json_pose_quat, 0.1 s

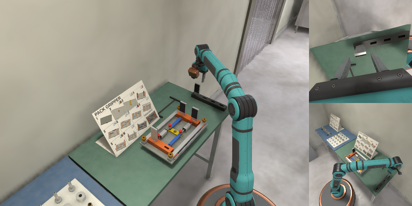R 661 -459 171, 0 0 -100, -100 1 0, 61. Base. Camera -21 850 1130, 50 -59 -63, -77 -63 -2
{"arm": {"position": [0.661, -0.459, 0.171], "rotation": [0.001, -0.704, 0.711, 0.002], "gripper": 0.061}, "base": [0.000, 0.000, 0.000]}

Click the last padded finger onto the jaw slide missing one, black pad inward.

{"arm": {"position": [0.661, -0.460, 0.154], "rotation": [-0.001, -0.703, 0.711, -0.001]}}
